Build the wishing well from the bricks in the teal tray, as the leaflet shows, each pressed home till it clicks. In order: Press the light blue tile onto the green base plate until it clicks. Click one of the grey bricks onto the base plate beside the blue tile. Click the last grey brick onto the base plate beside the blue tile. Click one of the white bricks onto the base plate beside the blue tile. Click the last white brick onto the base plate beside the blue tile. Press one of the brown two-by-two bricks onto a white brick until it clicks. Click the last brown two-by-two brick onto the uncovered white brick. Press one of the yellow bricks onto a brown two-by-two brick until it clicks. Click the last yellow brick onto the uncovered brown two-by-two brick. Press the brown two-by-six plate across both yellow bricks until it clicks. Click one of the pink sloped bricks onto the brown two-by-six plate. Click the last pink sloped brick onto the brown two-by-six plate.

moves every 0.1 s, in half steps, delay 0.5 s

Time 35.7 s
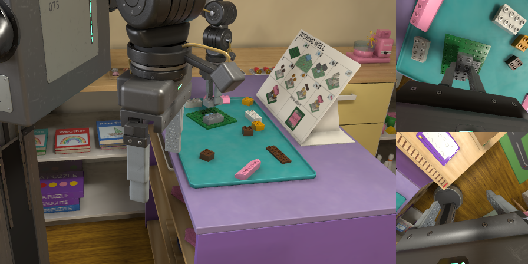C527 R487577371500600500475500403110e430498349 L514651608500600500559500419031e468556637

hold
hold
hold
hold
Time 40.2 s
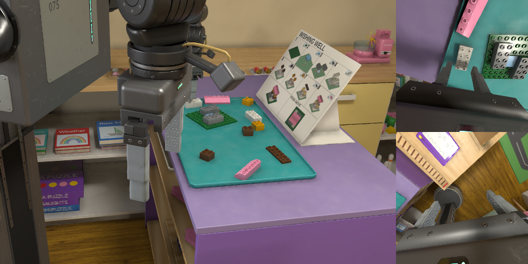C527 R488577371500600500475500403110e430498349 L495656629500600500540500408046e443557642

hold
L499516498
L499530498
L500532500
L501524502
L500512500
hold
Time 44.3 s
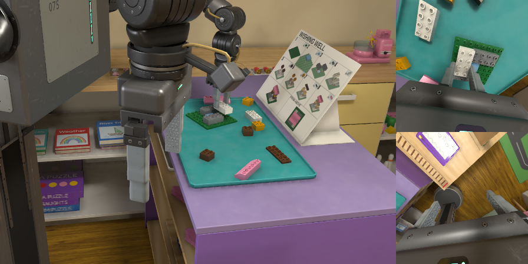C527 R488577371500600500475500403110e430498349 L522655608499600501419500442031e476557633

L496518500e506496499
L496514500
L496510500
L496510502
L500508500
L500508500
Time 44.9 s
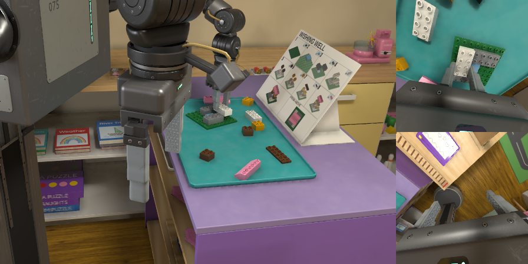C527 R488577371500600500475500403110e430498349 L522657608499600501419500442031e476557633

L500508500
L500508500
L500512500503500501500
L500518500
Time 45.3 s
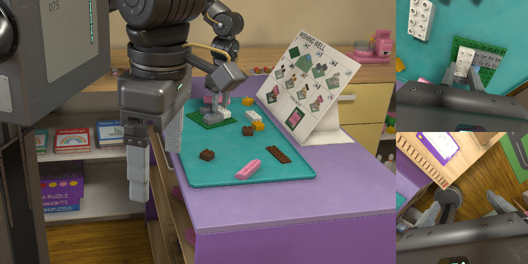C527 R488577371500600500475500403110e430498349 L521659608499600500419500442031e477557633

L500524500504500503500
L500528500
L500524500502500504500
hold
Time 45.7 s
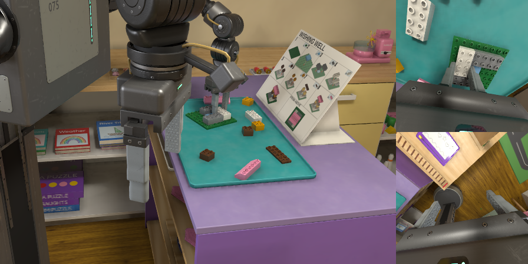C527 R487577371500600500475500403110e430498349 L521660608499600501419500442031e477557633

hold
L500512500
L498502501499502503510
L500500500499502503509
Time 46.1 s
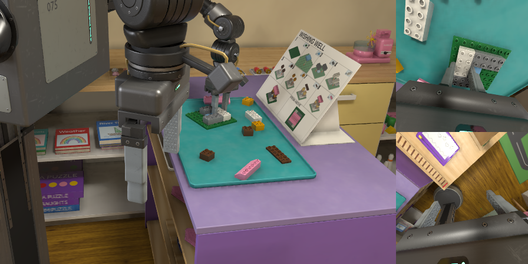C527 R487577371500600500475500403110e431498349 L521661608499600503419501441031e479557632

hold
hold
L497496499500500500500
L497480499
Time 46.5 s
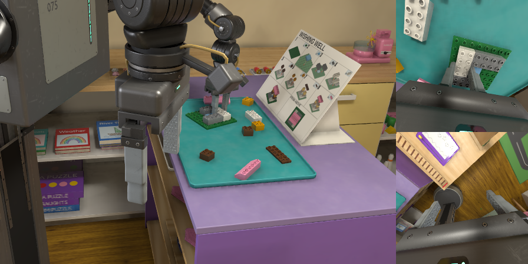C527 R487577371500600500475500403110e430498349 L521661608498600504419501442031e480558631

L502464499
L519448497500504500500
L536442496499510498506
L565456492497514499500
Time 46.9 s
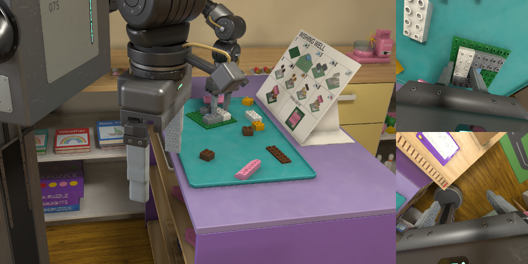C527 R488577371500600500474500403110e430498349 L521661608497600503418500442040e480558631

L586480488497516499500
L598496487497516499500
L597502487497516499500
L582516490499516498500e567500451
